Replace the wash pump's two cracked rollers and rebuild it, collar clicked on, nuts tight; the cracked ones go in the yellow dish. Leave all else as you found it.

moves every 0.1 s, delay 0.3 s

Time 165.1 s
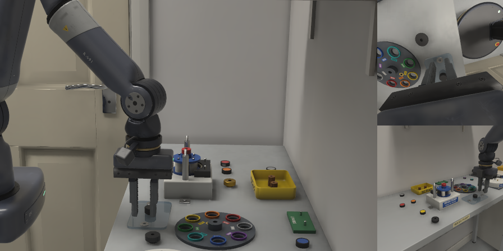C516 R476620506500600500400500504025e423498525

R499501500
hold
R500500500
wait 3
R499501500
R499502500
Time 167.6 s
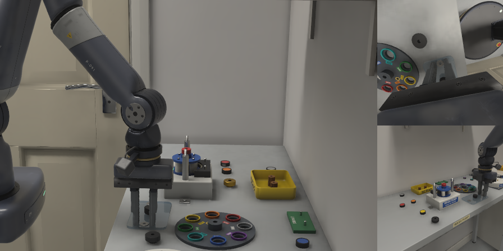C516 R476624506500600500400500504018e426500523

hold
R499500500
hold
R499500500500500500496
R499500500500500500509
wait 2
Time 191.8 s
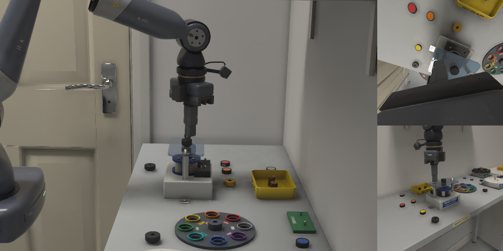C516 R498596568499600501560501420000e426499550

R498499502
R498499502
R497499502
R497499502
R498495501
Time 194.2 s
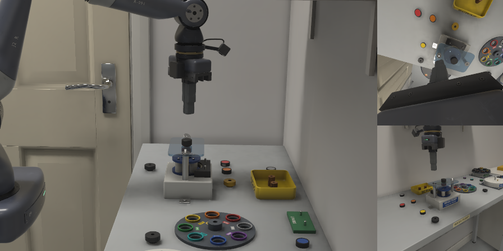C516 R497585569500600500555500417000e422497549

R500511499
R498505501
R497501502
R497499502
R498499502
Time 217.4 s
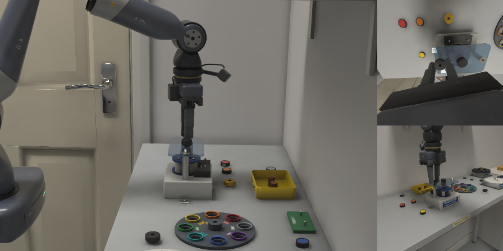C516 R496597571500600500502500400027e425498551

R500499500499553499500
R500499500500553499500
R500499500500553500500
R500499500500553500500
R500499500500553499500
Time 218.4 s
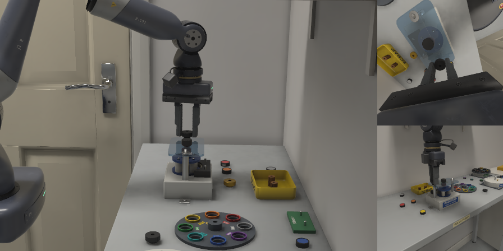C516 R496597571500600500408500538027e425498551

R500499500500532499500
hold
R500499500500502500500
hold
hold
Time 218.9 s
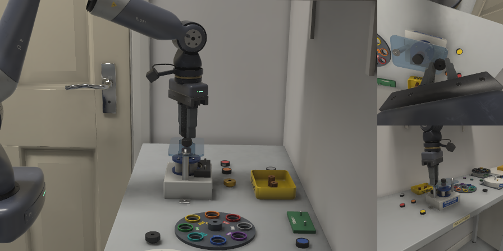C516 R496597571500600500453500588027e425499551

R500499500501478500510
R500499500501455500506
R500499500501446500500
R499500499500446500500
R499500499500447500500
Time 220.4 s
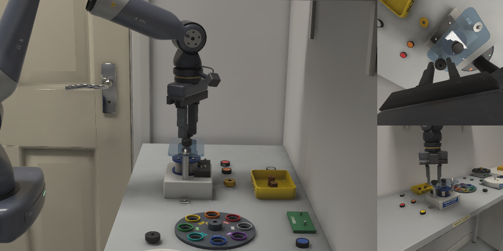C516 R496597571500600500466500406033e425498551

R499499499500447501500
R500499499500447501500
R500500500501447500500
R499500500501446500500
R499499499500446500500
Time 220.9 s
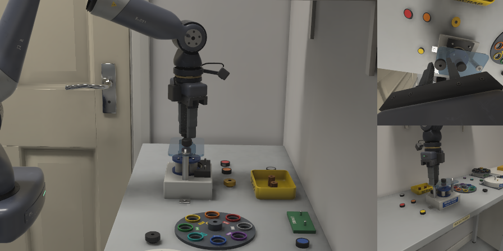C516 R496597571500600500551500414033e425498551

R499499499500447500500
R499500499500447500500
R499500499501447500500
R499499499501446500500
R499499499500446500500
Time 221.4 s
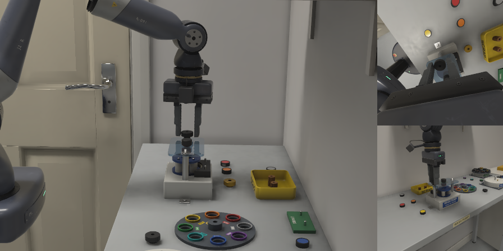C516 R496597571500600500600500506033e425499551

R499499500500446500500
R500500500500447500500
R500500499501451500500
R499499499501469500500
R499499499500492500491
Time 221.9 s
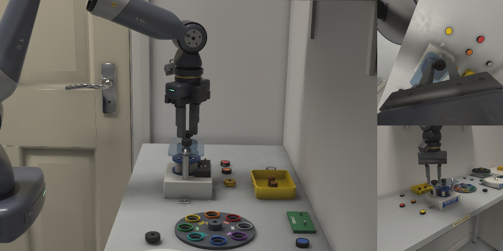C516 R496597571500600500557500582033e425499551

R499499499500520500500
R500499500500542500500
R500499500500552499500
R500499500500553499496
R500500500500554500500
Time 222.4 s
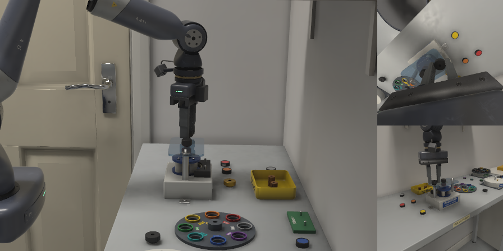C516 R496597571500600500544500590027e425499551

R500500501500554500500
R500500501500554500500
R500499501500553500500
R500499501500554500500
R500500501500554500500
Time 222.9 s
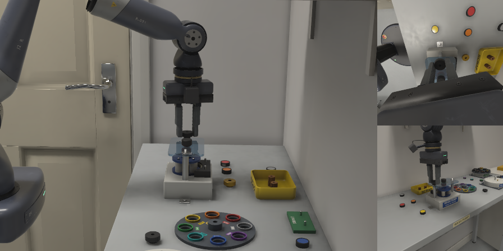C516 R496597570500600500600500503027e425499551

R500499501500553499500
R500499501500553499500
R500499501500554499500
R501500500500554500500
R501500500500554500500
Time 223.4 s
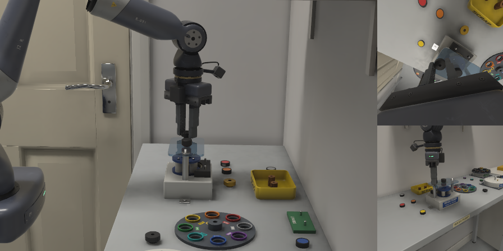C516 R496597571500600500558500418027e425498551

R501500500499553499500
R501500500499554499500
R501499500500553499500
R501499500500554499500
R500499500500553499500
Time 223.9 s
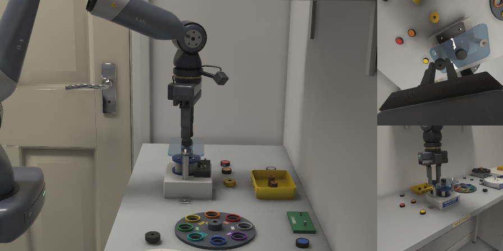C516 R496597571500600500473500404027e425499551

R500499500500553499500
R500499500500554500500
R500499500500553500500
R500499500499554500500
R500499500499553500500
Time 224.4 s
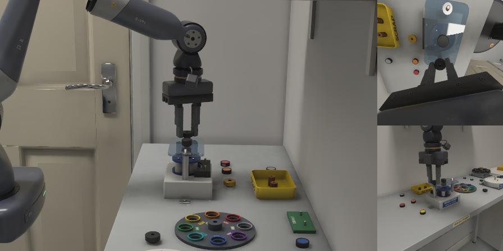C516 R496597571500600500404500470027e425498551

R500499500500554499500
R500499500500553499500
R500499500500550499500
R500499500500532500500
R500499500500512500500
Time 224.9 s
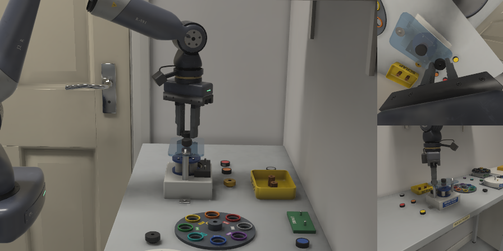C516 R496597571500600500423500564027e425499551

hold
hold
R500499500500477499510
R500499500500455499506
R499500499500446500500
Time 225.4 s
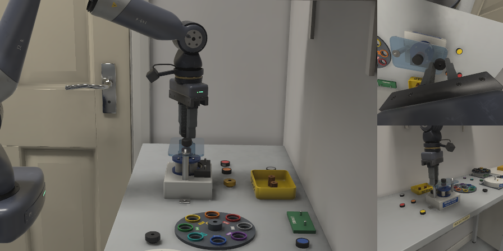C516 R496597571499600500453500588027e425499551

R499500499500447500500
R499500499500447500500
R499499499501447500500
R499499499501447501500
R499499499500446500500
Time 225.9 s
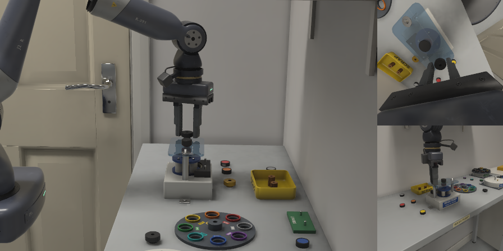C516 R496597571500600500403501526033e425499551

R500500500500446500500
R499499500500447500500
R499499499500447500500
R499499499501446500500
R500500499501447501500
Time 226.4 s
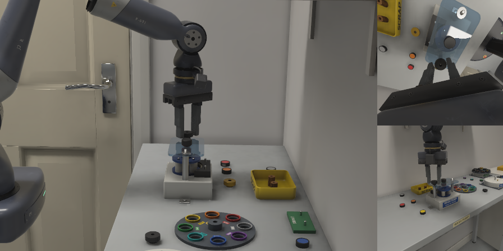C516 R496597571500600500432500427033e425499551

R500500499500447500500
R499500500500447500500
R498499500500447500500
R499499499500447500500
R500499499500447500500
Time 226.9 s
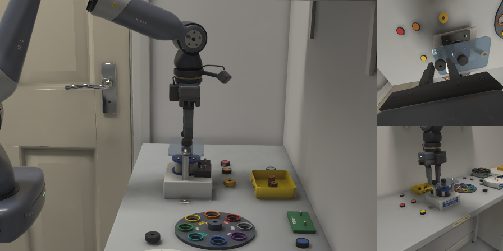C516 R496597571500600500525500403033e425499551

R500499499501447500500
R499500500501447500500
R499500499500447500500
R499499499500446500500
R499499499500447500500
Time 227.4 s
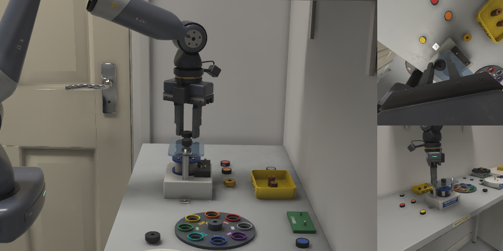C516 R496597571500600501594500467033e425499551

R499499499500447500500
R499500500500446500500
R500499500501446500500
R500499499501447500500
R499499499500450500500
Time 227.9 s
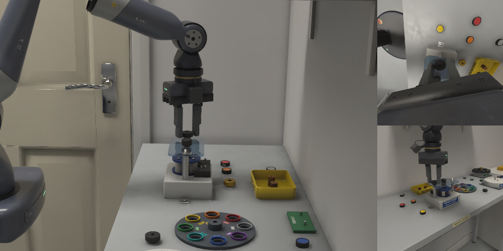C516 R496597571500600500585500553033e425499551

R499500499500469500500
R499500500500492500485
R499499499500520500500
R499499500500542500500
R499499500500552500500
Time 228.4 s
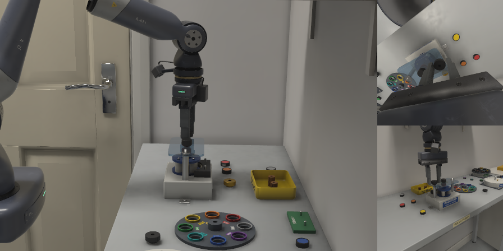C516 R496597571500600500524500597032e425499551

R499499500500554500500
R500499501499554500500
R500499501499553500500
R500499501500554500500
R500499501500554500500
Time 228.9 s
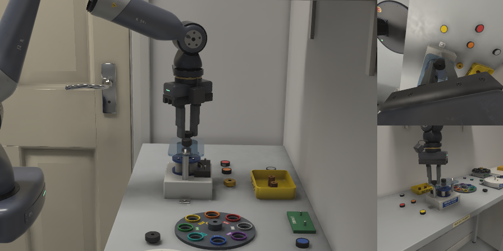C516 R496597570500600500591500542026e425499551

R500499501500554499500
R500499501500553499500
R500499501500553500500
R501499501500555500500
R501499501500554499500
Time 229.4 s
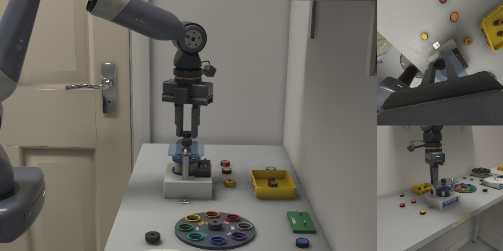C516 R496597570500600500590500456026e425499551

R501499501500554499500
R501499501500555499500
R501499500499554499500
R501499500499553499500
R501499500499553499500
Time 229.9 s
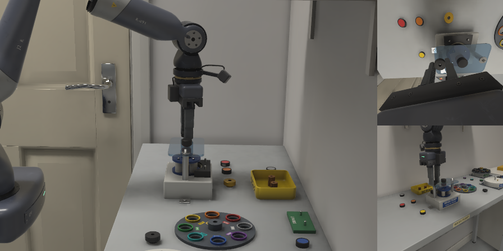C516 R496597571499600500501500400026e425499551

R501499500499554499500
R501499500499554499500
R501499500500554499500
R500499500500552499500
R499499499500500500500
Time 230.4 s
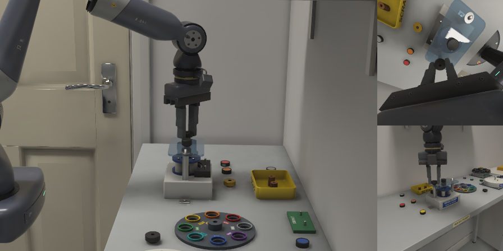C516 R496597571500600500424500436026e425499551

hold
hold
hold
hold
R500500500500499500510
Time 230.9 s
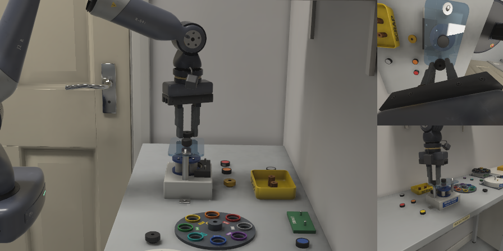C516 R496597571500600500408500461026e425498551

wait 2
R499499499
hold
R499492499500495500500
R499482499500488500500
R498476494500483500500
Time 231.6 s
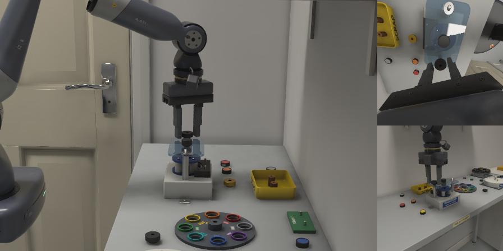C516 R496597571500600500408500460036e425499551

R497476486500481500500
R495483475501481500500
R492495464501482500500
R490505456500482500500
R490510453500481500500
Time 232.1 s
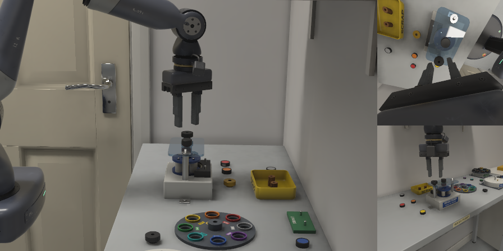C516 R496588567500600500422500438036e420496548

R491512453500481500500
R490513453500481500500
R490513452499481500500
R490513453499482500500
R490513453500482500500
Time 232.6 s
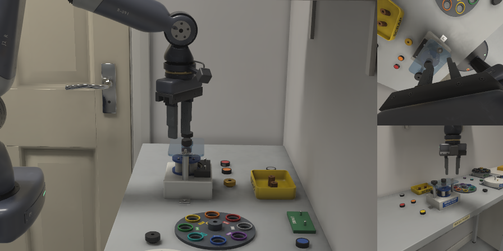C516 R491592543500600501447501415036e417494540

R490513453500481500500
R490512453500481500500
R490512454499481500500
R490514453499481500500
R490515453500481500500
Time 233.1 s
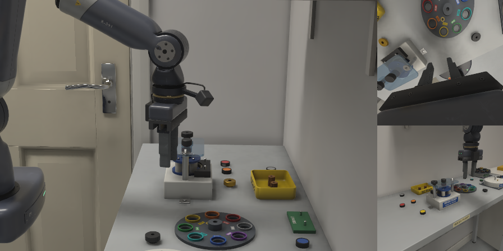C516 R486599518500600501480501402036e417495531

R492520458500481500500
R493527466499481500500
R495529478499481500500
R497525489500482500500
R499515497500487500500
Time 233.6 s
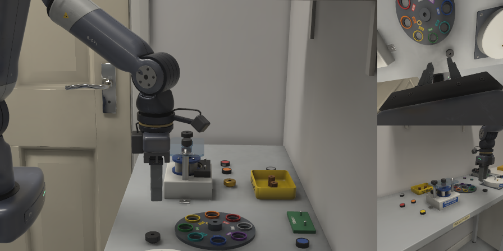C516 R482608494500600501515501401036e422499520

R499506500
hold
hold
hold
R499499500500499500500
